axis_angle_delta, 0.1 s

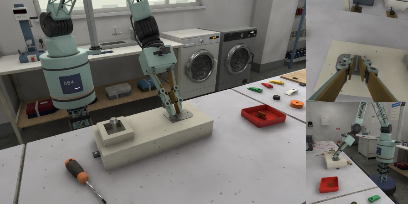R 878 311 94, 64 0 -77, -1 -100 0, 18. Camera 1455 -29 461, -82 36 -45, 43 90 -5

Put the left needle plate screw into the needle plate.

position: 0.0 0.0 0.6; rotation: 0.00 0.00 1.00 0.5
